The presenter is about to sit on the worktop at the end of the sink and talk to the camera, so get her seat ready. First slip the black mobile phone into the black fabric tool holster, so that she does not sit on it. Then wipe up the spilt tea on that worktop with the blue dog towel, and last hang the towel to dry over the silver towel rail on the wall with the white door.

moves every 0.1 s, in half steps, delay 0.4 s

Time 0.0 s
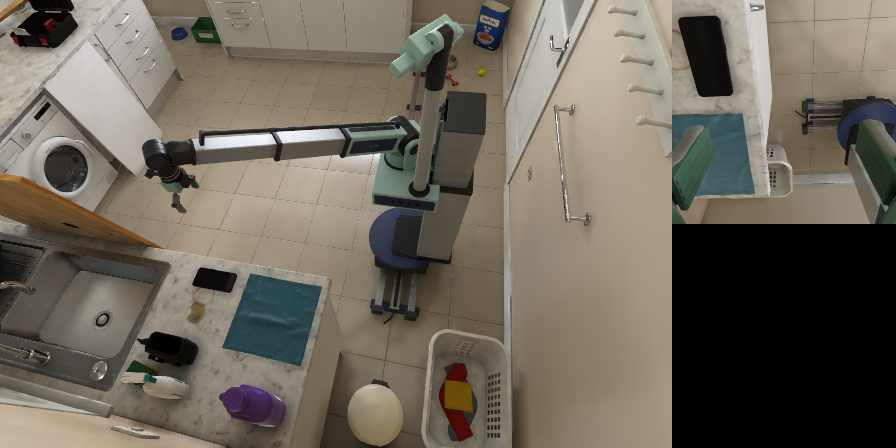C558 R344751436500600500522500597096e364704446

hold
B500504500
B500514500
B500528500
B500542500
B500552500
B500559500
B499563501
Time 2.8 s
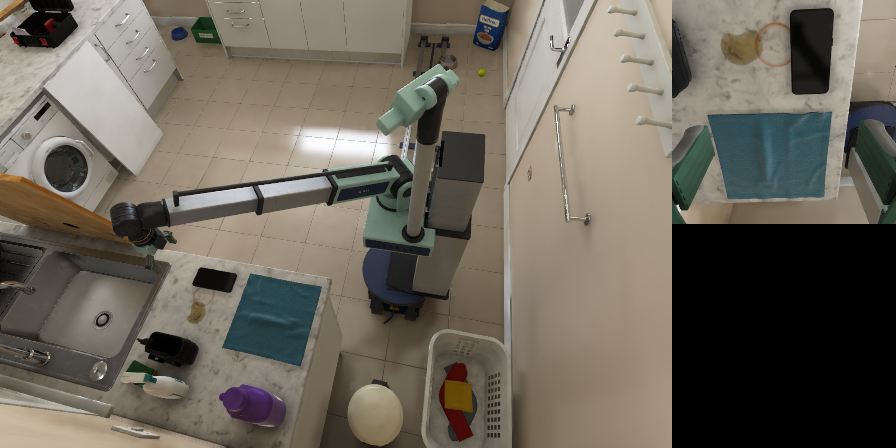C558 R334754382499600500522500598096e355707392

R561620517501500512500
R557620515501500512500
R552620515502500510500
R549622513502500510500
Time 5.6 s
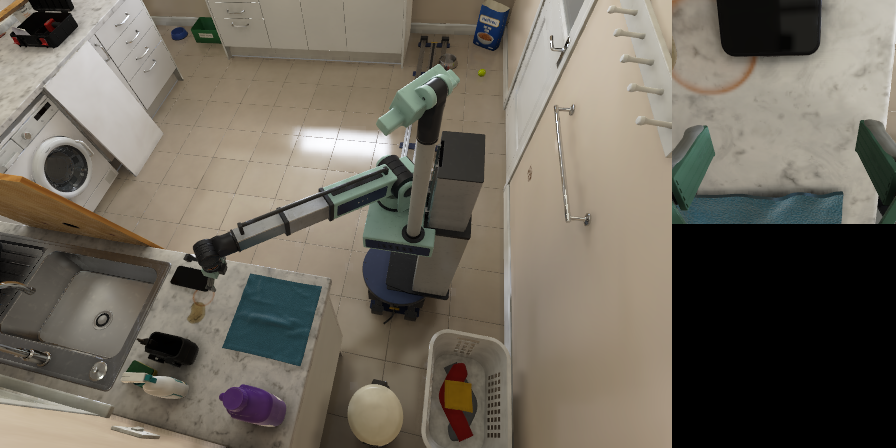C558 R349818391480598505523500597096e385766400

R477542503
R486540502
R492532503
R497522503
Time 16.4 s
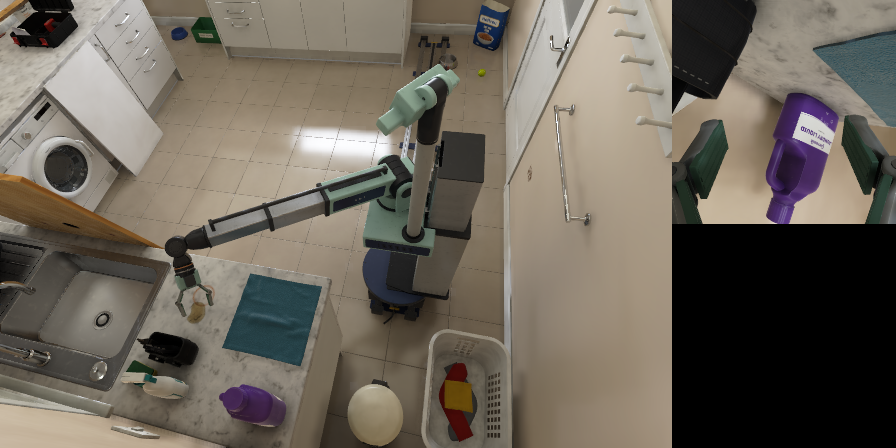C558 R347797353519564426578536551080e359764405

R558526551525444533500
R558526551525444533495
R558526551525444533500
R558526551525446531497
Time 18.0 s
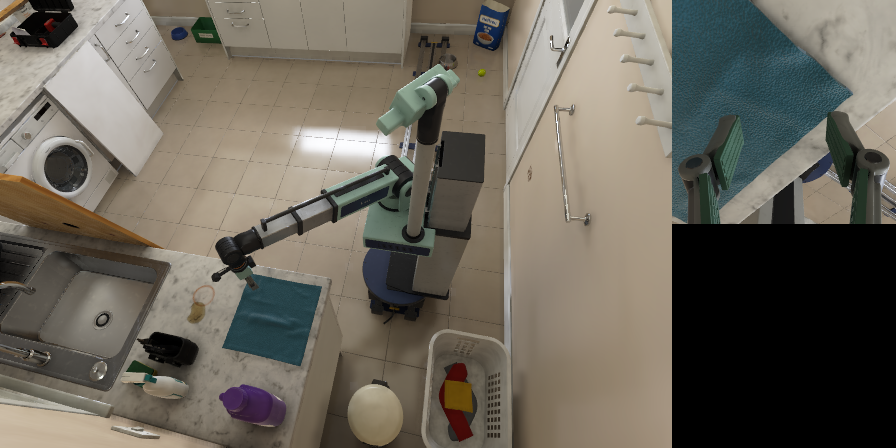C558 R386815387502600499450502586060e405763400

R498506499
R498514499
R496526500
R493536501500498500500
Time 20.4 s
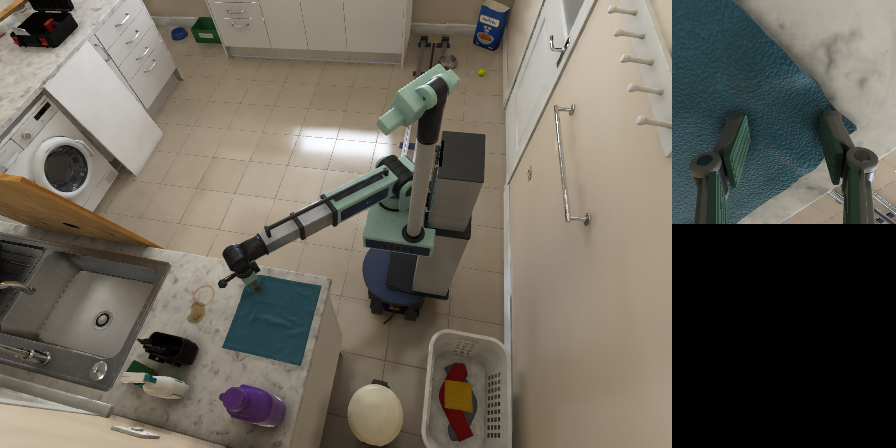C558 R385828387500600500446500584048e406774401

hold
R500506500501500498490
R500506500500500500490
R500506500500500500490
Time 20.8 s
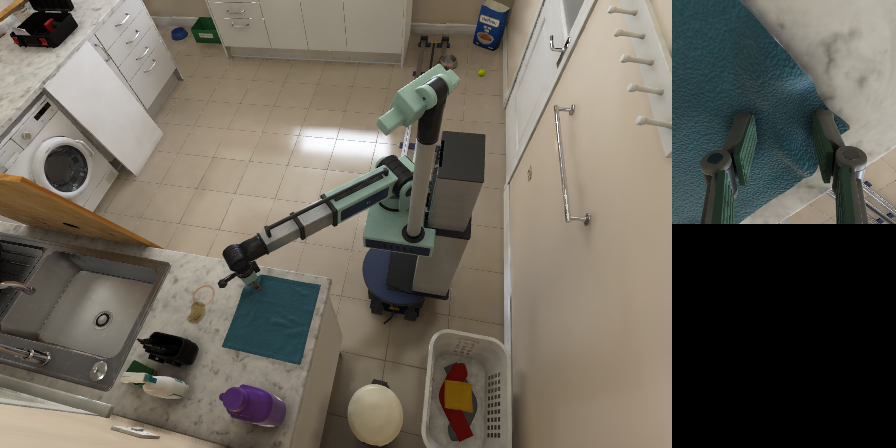C558 R385828387500600500446500584041e406774401

hold
R500506500500500500490
R500504500500500500490
R500504500500500500494
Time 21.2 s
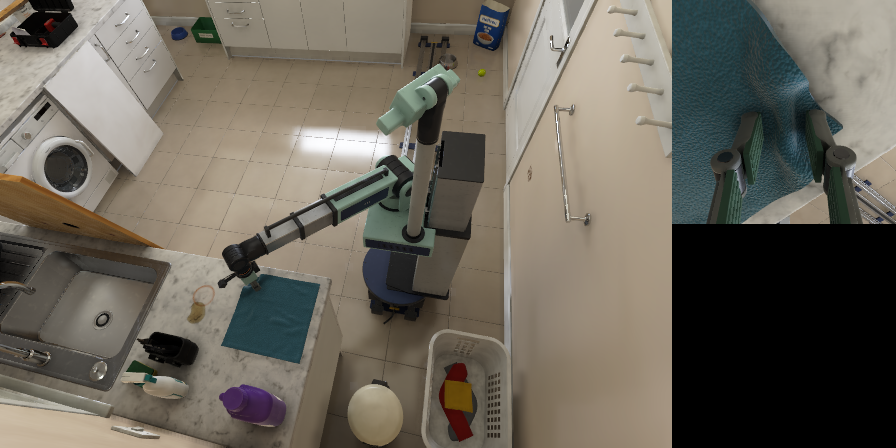C558 R385828388500600500446500584027e406774401

R500506500500500500494
R500506500500500500494
hold
hold
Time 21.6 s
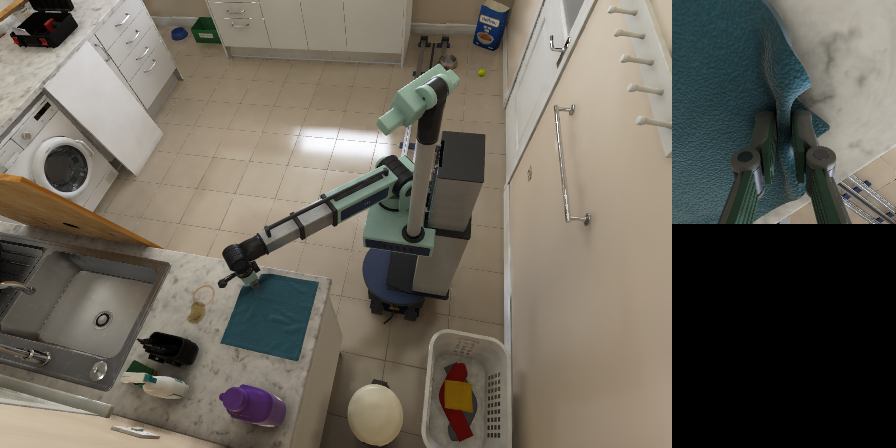C558 R385828388500600500446500584012e406774401

hold
hold
R500504500501500498490
hold
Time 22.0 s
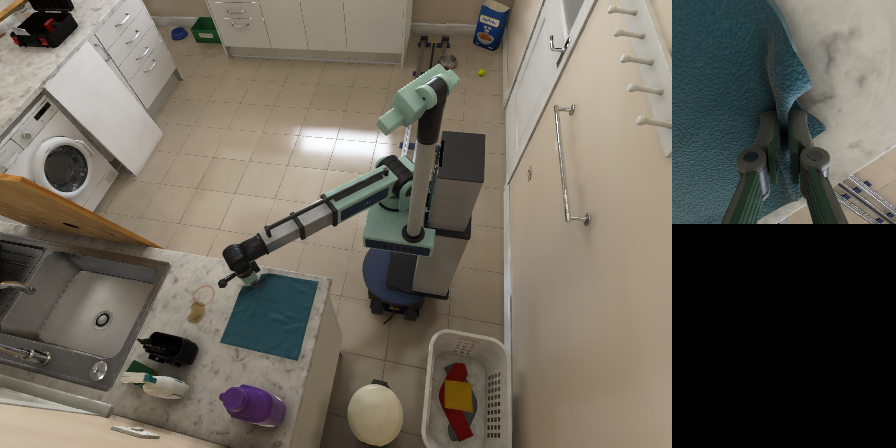C558 R385828388500600500446500584005e406774401

R500506500
R500506500500500500500
hold
hold
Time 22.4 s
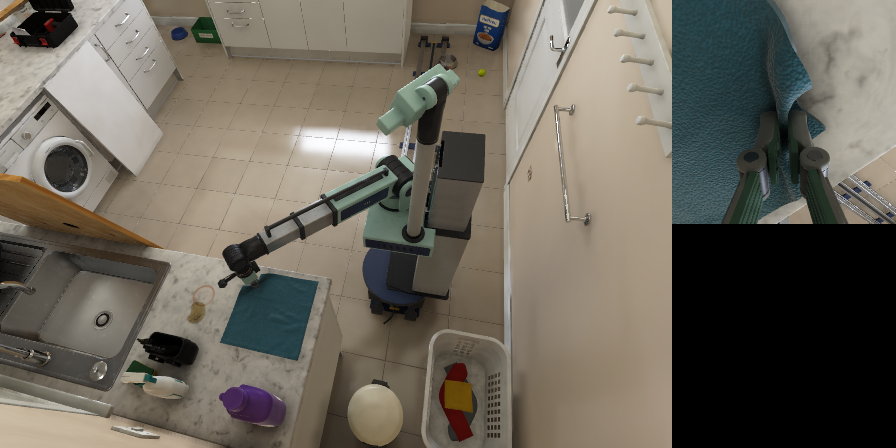C558 R385828388500600500446500584004e406774401

R497496497
R492486494
R484466486
R476446480
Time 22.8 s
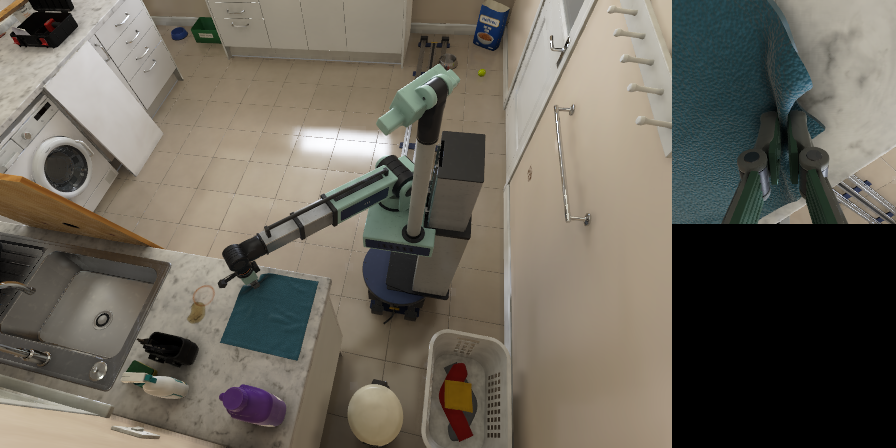C558 R385828388500600500446500584004e406774401

R463440470
R450444460
R434462448
R421480438
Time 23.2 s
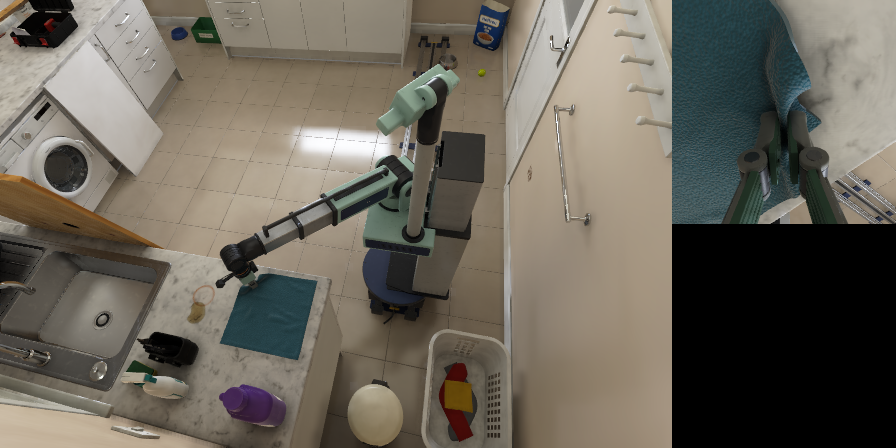C558 R384826387500600500446500584004e405772400

R411494429
R407502425
R408506423
R410508426
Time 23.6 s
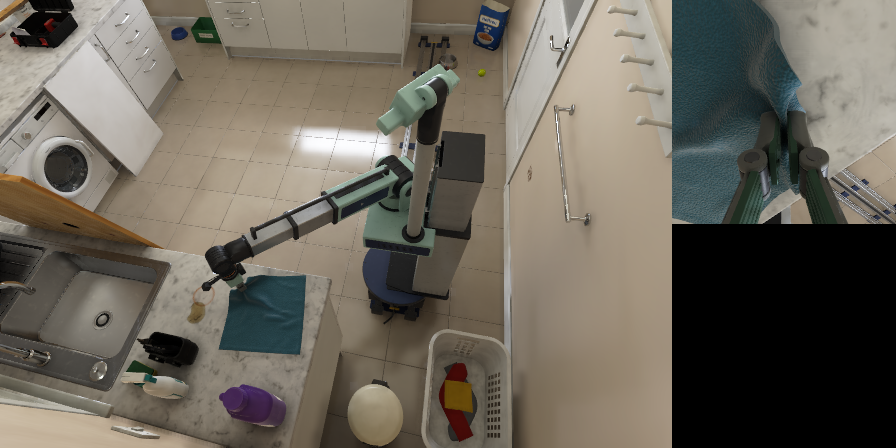C558 R374816379500600500446500584004e397764394

R418516434
R429522444
R442532454
R454540461
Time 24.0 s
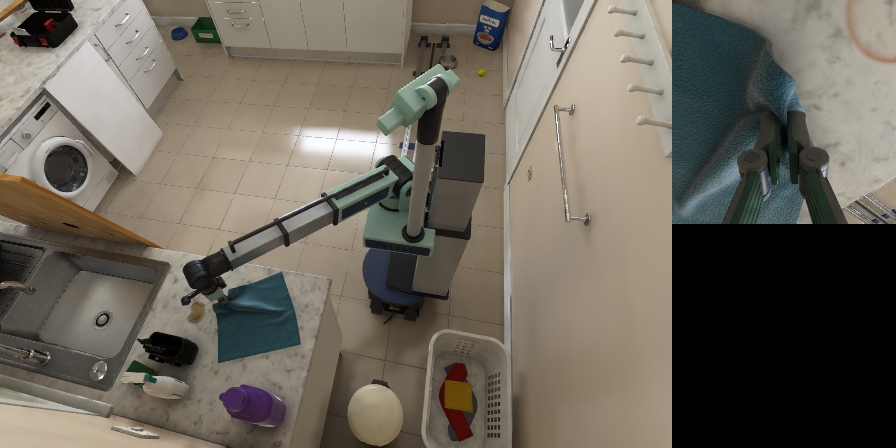C558 R359816367501600501446500584004e381763382

R462544467
R469542473
R476532480
R482522487
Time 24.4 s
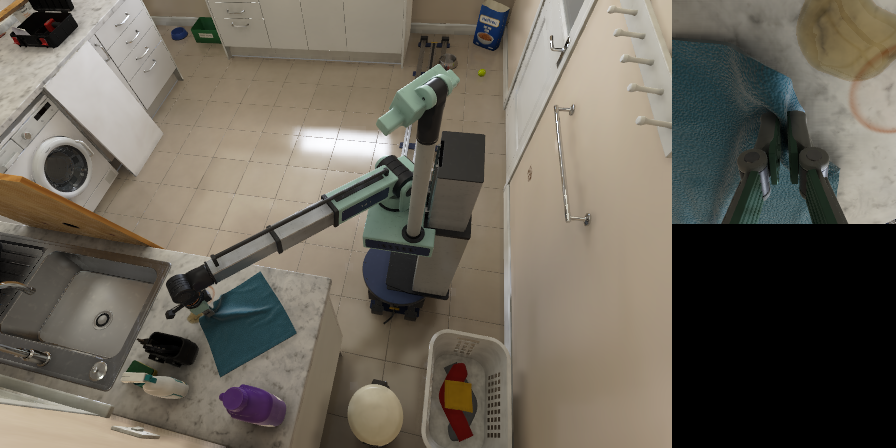C558 R347820357501600501446500584004e368766371

R490512493
hold
hold
hold
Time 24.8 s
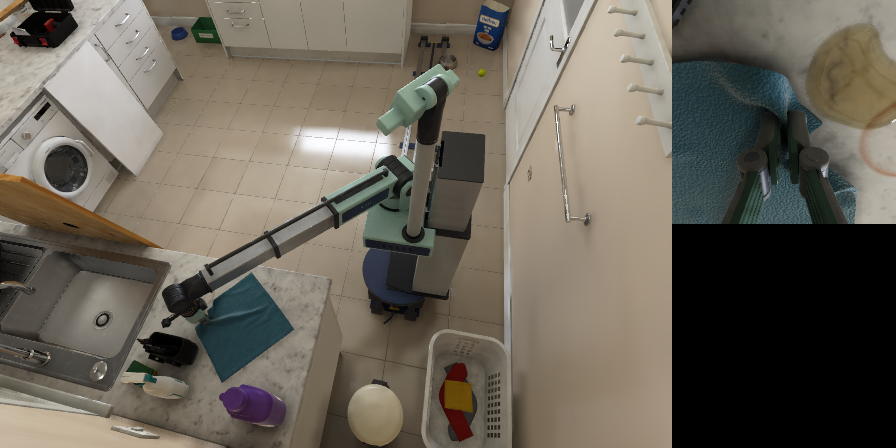C558 R342826353500600501446500584004e362772367

R496502500
R488504501
R476504504
R461504509
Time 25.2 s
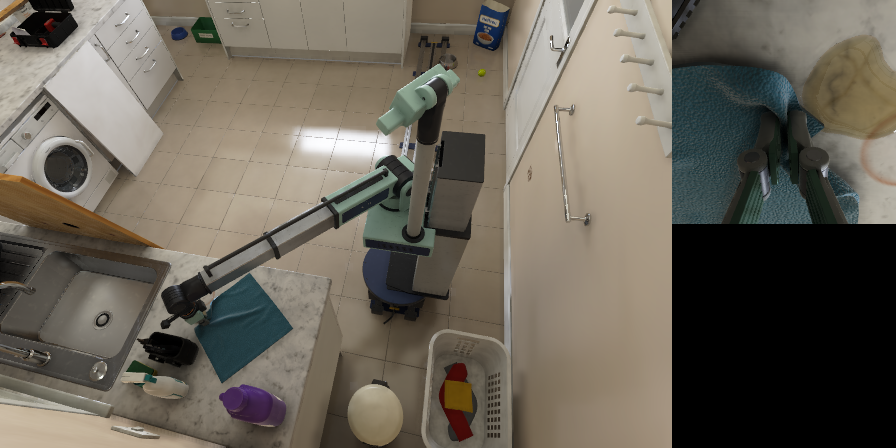C558 R341828352500600500446500584004e361773366

R446504513
R434504514
R427506515
R425506516
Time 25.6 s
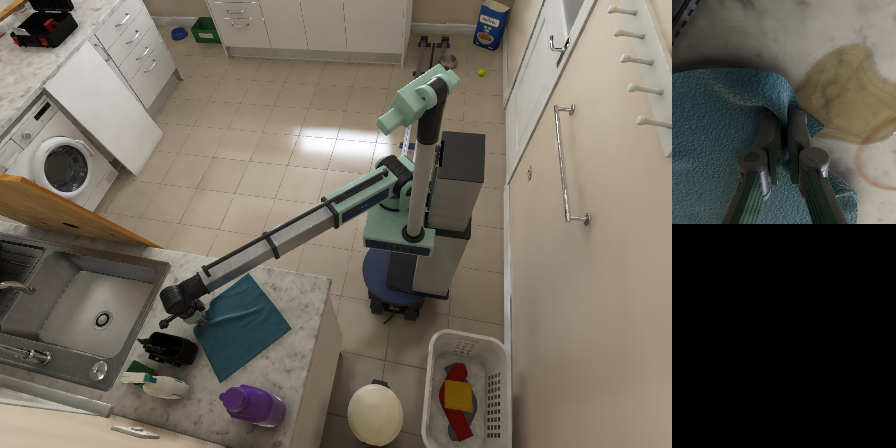C558 R339828353500600500446500584004e360773366

R424504518
R426504519
R434506525
R446506532
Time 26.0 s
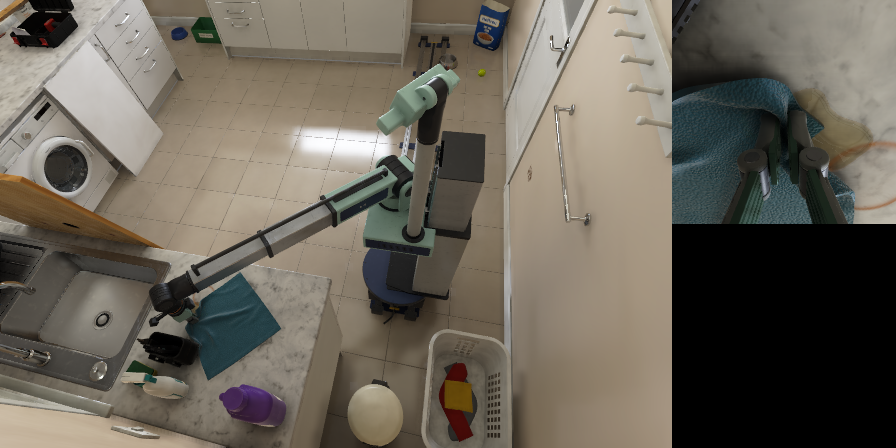C558 R330828355501600500446500584004e350773368

R468506542
R487504553
R507504556
R527506547
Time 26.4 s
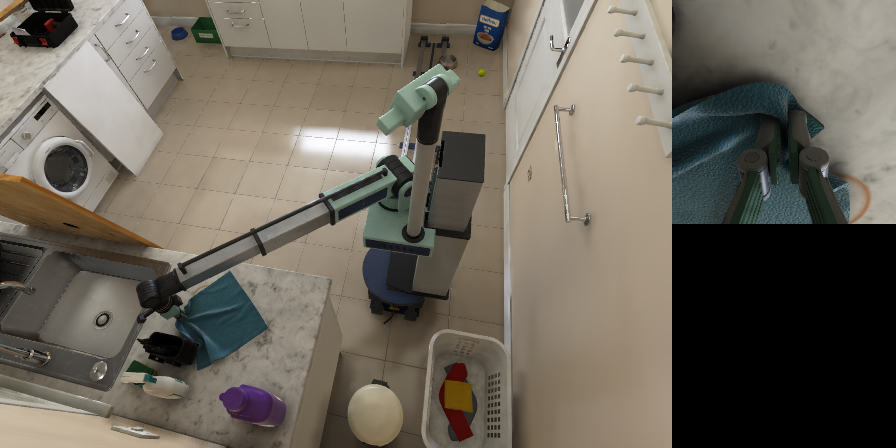C558 R316828358501600500446500584004e339773370

R543506531
R559504511
R569504498
R576506488
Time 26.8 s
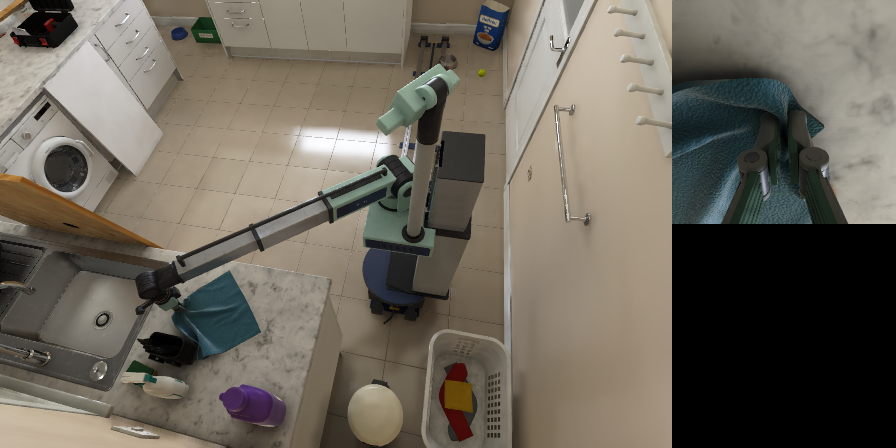C558 R314828366500600500446500584004e336773377

R577506485
R578504483
R574504483
R571506484
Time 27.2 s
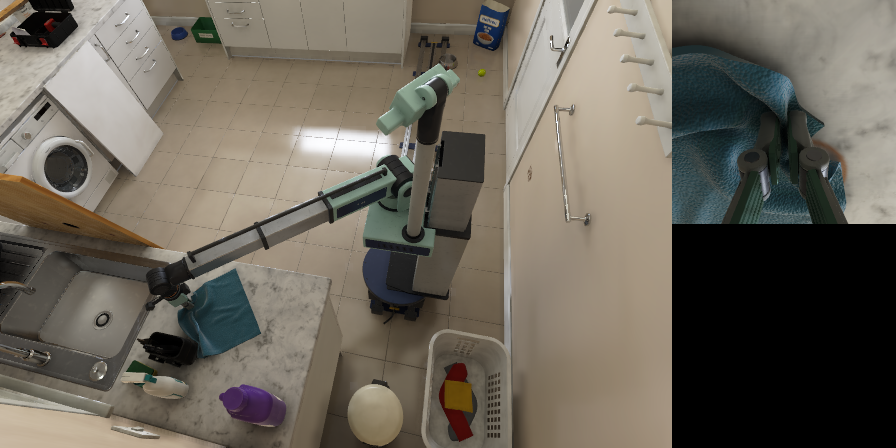C558 R324828368500600500446500584004e344773380

R559506487
R544504491
R528504495
hold
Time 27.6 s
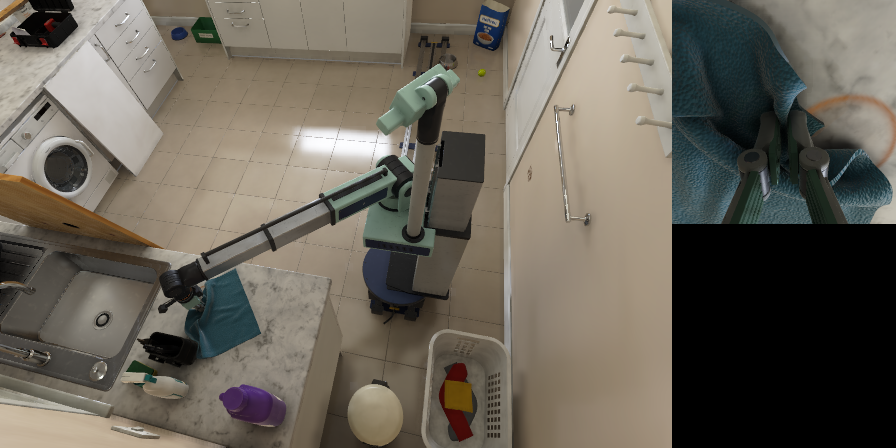C558 R335828366500600500446500584004e356773378

hold
hold
hold
R507496499
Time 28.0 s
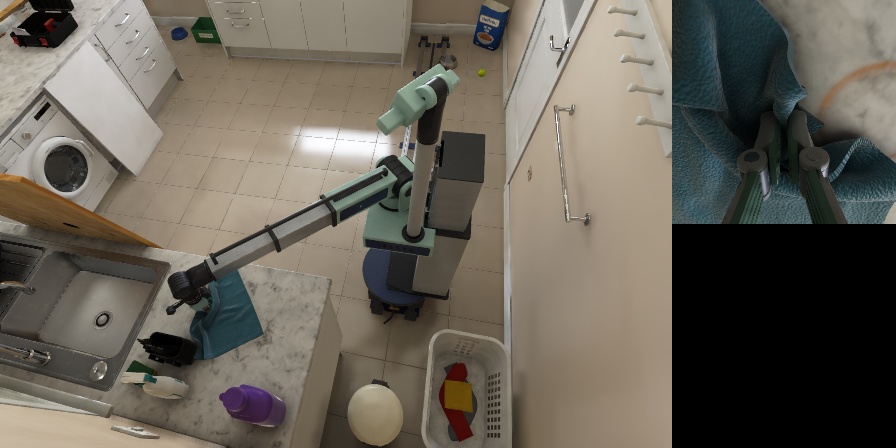C558 R343828364500600500446500584004e364773377

R511486500
R519466502
R526446505
R533428509
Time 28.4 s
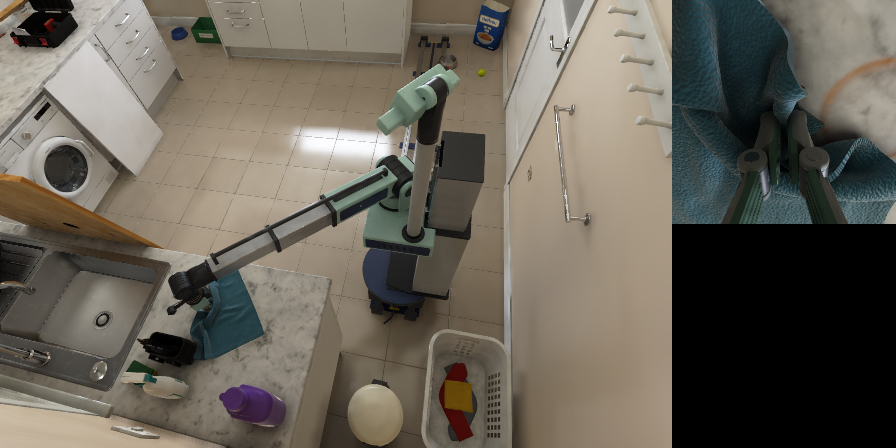C558 R343828364500600500446500584004e364773377

R540416509497502501500
R550412512495504502500
R561410515492506503500
R573410518489508504500
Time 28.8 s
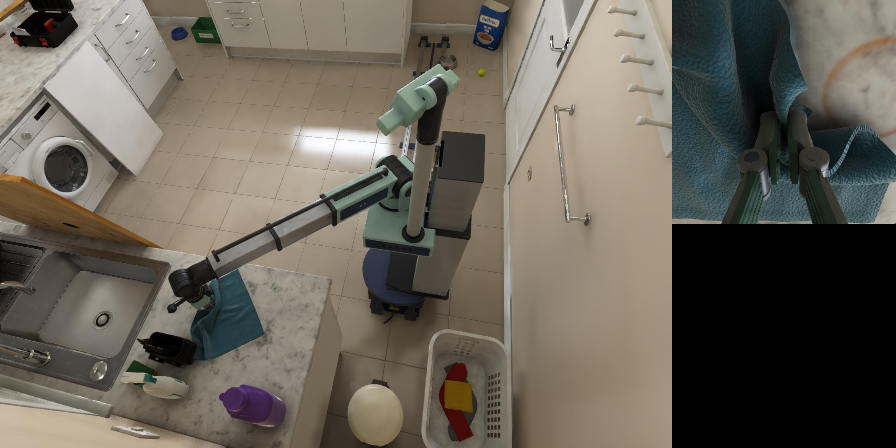C558 R346822365500600500446500584004e367769378

R581408519487510505500
R586406519485510504500
R588408520482512505500
R588408520482512505500
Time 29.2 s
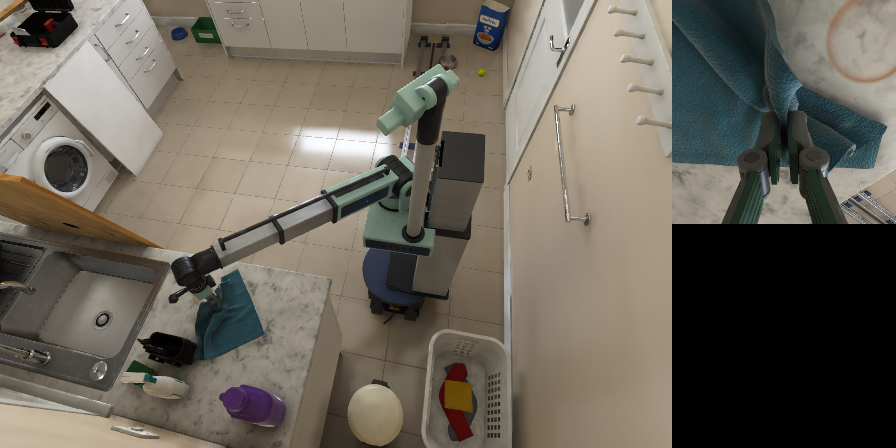C558 R355807367499600497448502585004e375757381

R588408520482512505500
R588406520484512506500
R588408520484512506500
R589408521484512506500
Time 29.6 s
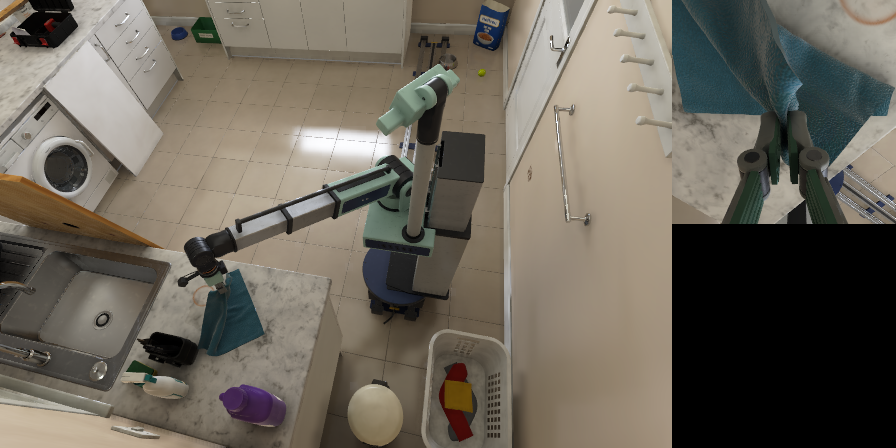C558 R370791370495599488453508588004e391743389

R589408521483512503500
R588408520483510503500
R588408520483510503500
R588408520484510506500
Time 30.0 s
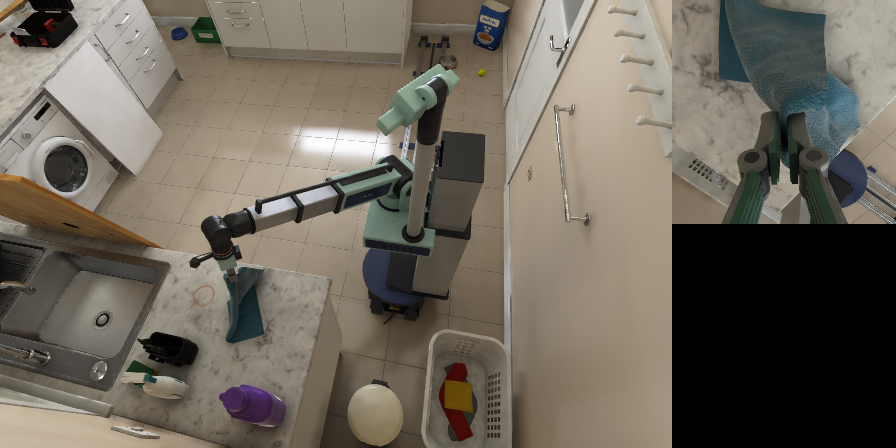C558 R383777373490598481458514590004e407731397

R588408520484512506500
R581414519484512506500
R573422518485510504500
R556440512488508503500
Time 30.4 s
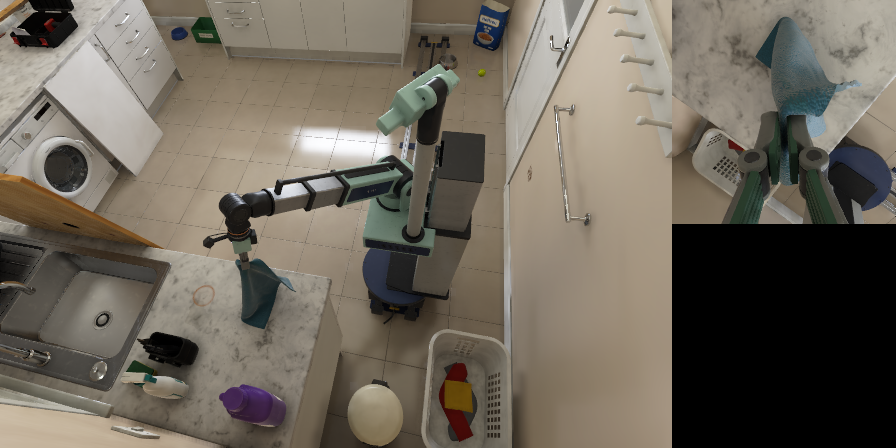C558 R400759377485595471464522591004e424719405

R541458507
R521478503
R508490501
hold
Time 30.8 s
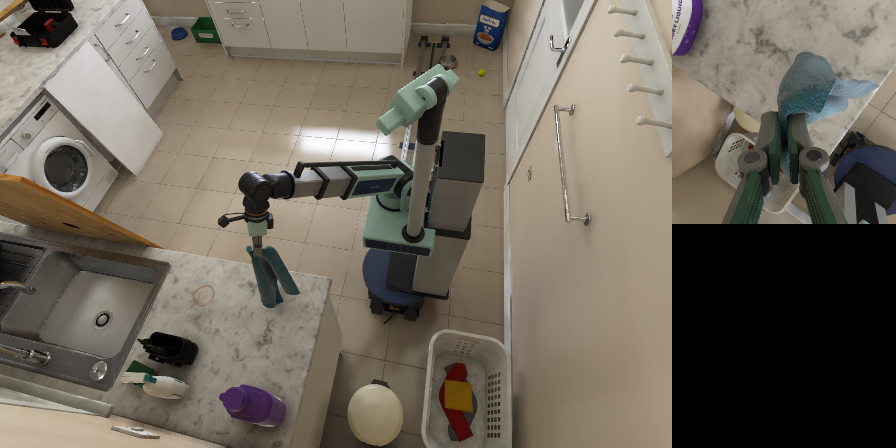C558 R413744380480591464469529591004e439709412

hold
R499500502498502499500
hold
hold
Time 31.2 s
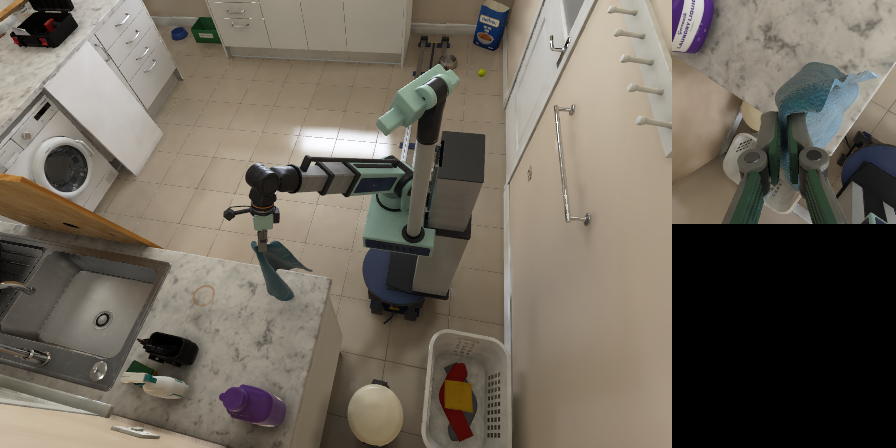C558 R417740381479590462470531590004e445705414

R500500500
hold
hold
hold
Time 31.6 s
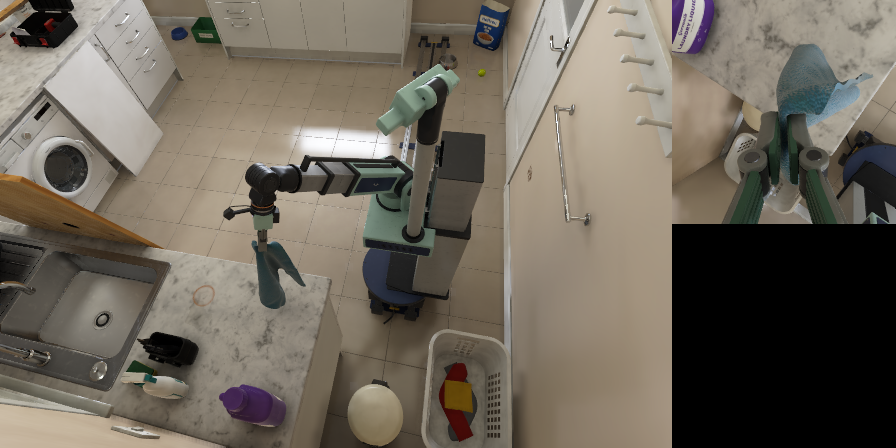C558 R417740381479590462471531590004e445705414

hold
hold
hold
hold
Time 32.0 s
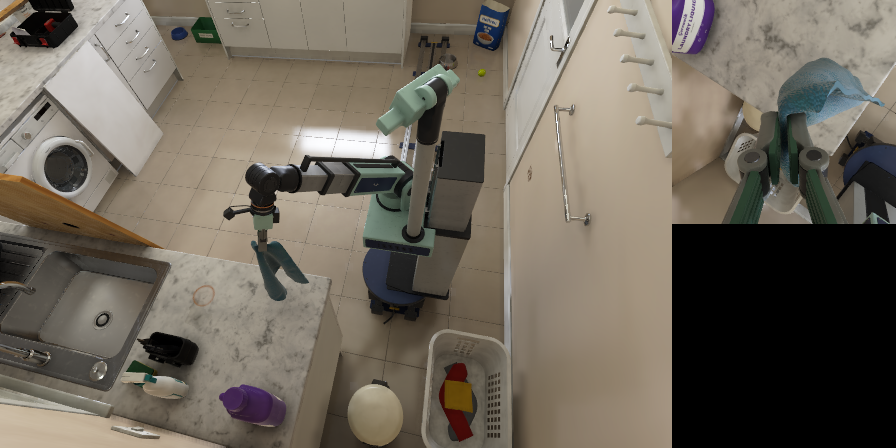C558 R417740381479590462471531590004e445705414

hold
hold
hold
hold
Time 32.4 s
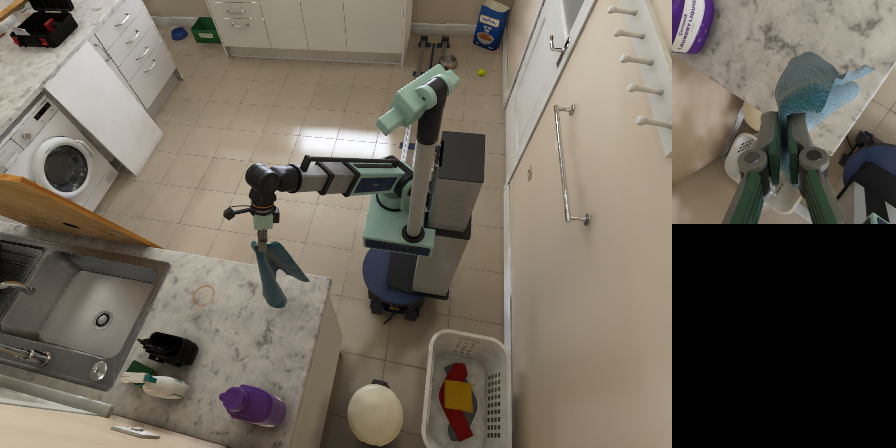C558 R417740381479590462471531590004e445705414

hold
hold
hold
hold
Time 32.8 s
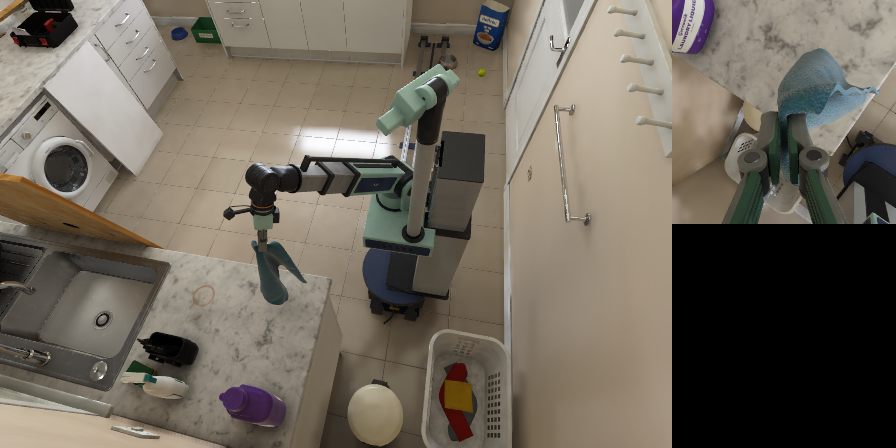C558 R417740381479590462471531590004e445705414

hold
hold
hold
hold
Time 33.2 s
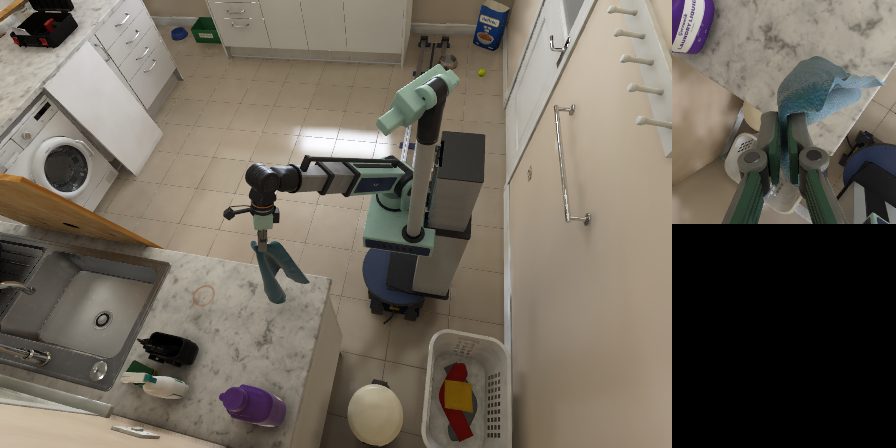C558 R417740381479590462471531590004e445705414

hold
hold
hold
hold
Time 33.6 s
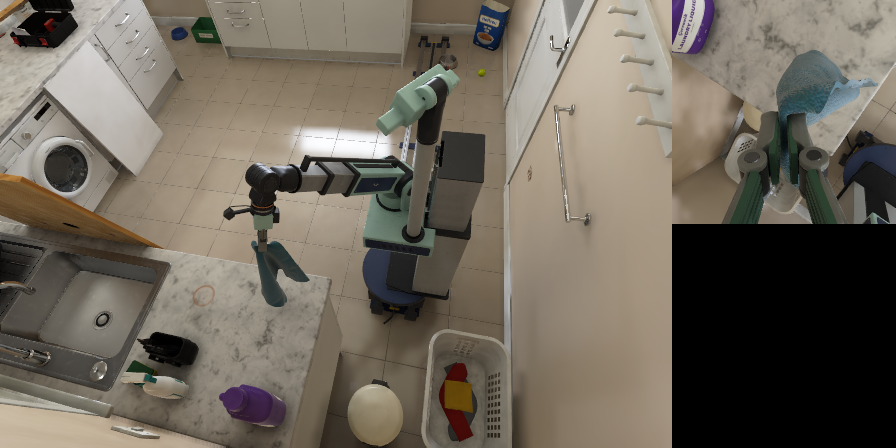C558 R417740381479590462471531590004e445705414

hold
hold
hold
hold
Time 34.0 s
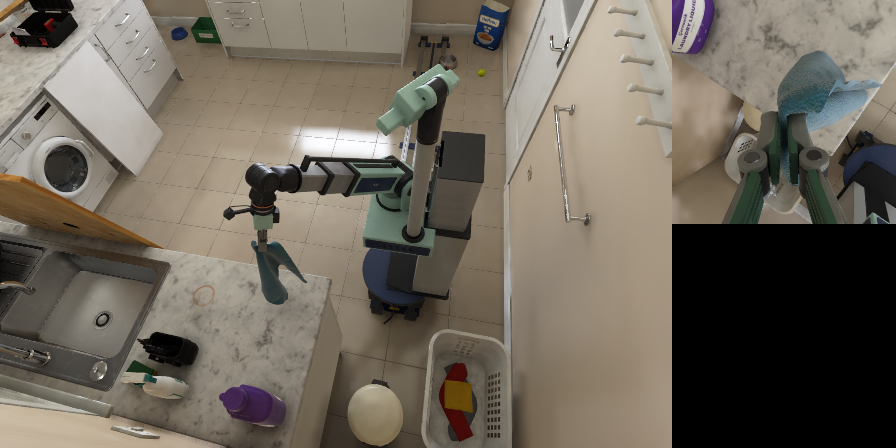C558 R417740381479590462471531590004e445705414

hold
hold
hold
hold
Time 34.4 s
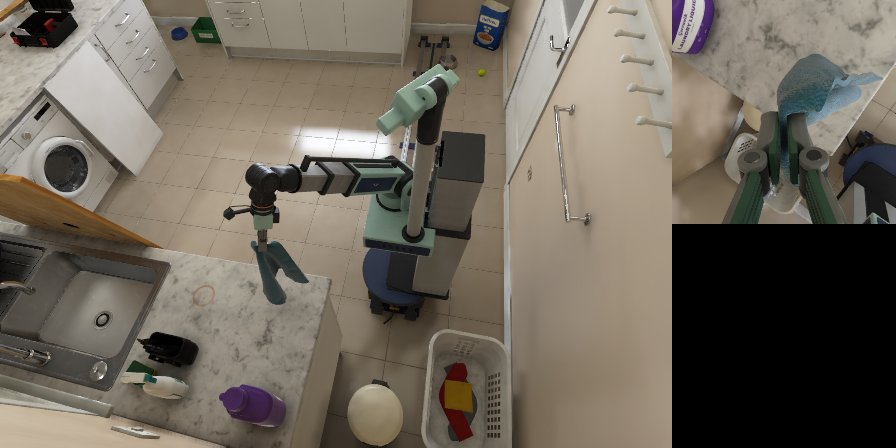C558 R417740381479590462471531590004e445705414

hold
hold
hold
hold
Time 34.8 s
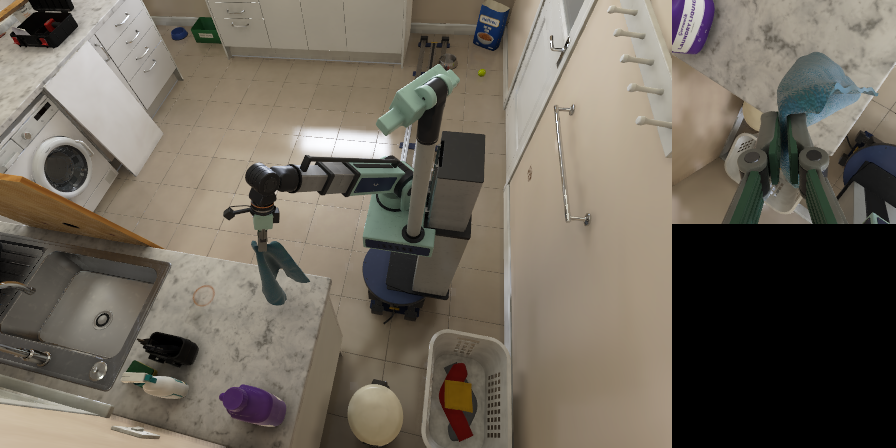C558 R417740381479590462471531590004e445705414

hold
hold
hold
hold
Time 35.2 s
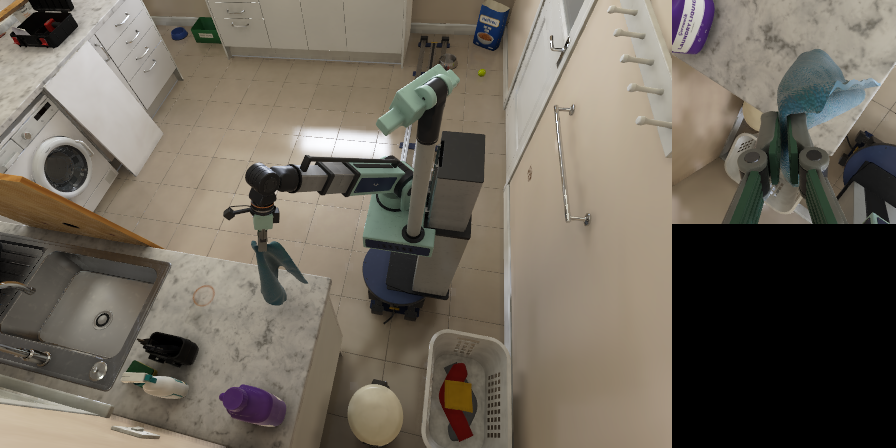C558 R417740381479590462471531590004e445705414

hold
hold
hold
hold
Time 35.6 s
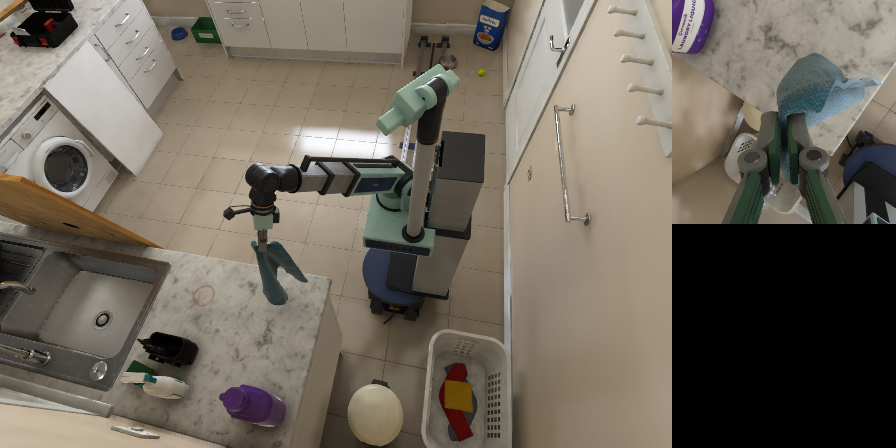C558 R417740381479590462471531590004e445705414

hold
hold
hold
hold
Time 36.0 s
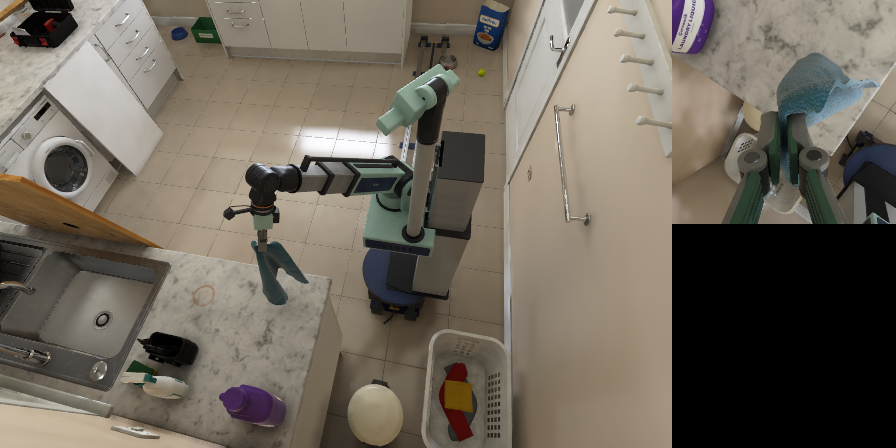C558 R417740381479590462471531590004e445705414

hold
hold
hold
hold
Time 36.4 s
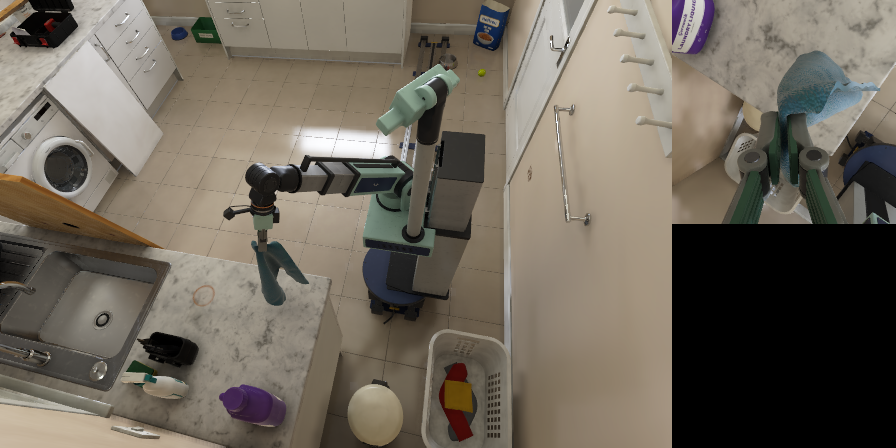C558 R417740381479590462471531590004e445705414

hold
hold
hold
hold
